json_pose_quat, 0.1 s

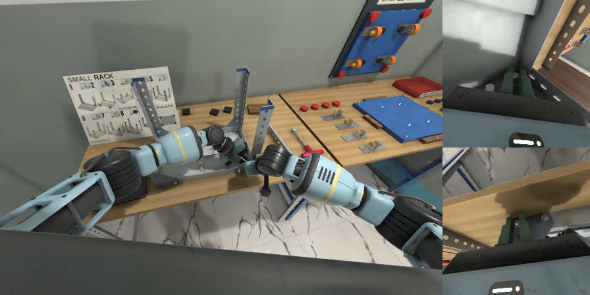R 513 -94 23, 43 11 -90, -28 96 -2, 13. L 545 -78 25, -3 -73 -68, 20 -67 71, 13. Base. Head 5 49. Camera 142 6 575, 66 5 -75, 8 -100 0
{"right": {"position": [0.513, -0.094, 0.023], "rotation": [0.225, -0.142, 0.964, 0.024], "gripper": 0.013}, "left": {"position": [0.545, -0.078, 0.025], "rotation": [0.397, 0.912, 0.086, -0.053], "gripper": 0.013}, "base": [0.000, 0.000, 0.000], "head": [0.081, 0.850]}

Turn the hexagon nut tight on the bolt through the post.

{"right": {"position": [0.512, -0.094, 0.021], "rotation": [0.221, -0.138, 0.965, 0.023], "gripper": 0.028}, "left": {"position": [0.545, -0.078, 0.026], "gripper": 0.027}, "head": [0.082, 0.850]}
